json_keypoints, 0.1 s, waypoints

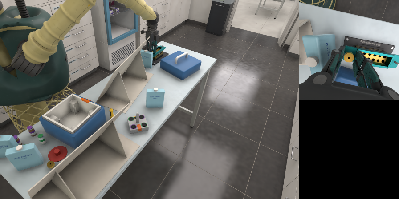R 775 54 917, 1 0 -100, 78 62 1, 35. Base. Camera 479 -1199 1589, 18 72 -67, 98 -20 4
{"arm": {"points": [773.8, 54.2, 1037.0, 753.6, 37.4, 916.8, 796.4, 71.2, 917.2]}, "base": [0.0, 0.0, 0.000]}

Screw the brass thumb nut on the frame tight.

{"arm": {"points": [773.9, 54.2, 1036.7, 768.8, 27.7, 916.6, 780.2, 81.1, 916.8]}, "base": [0.4, 0.0, -0.001]}
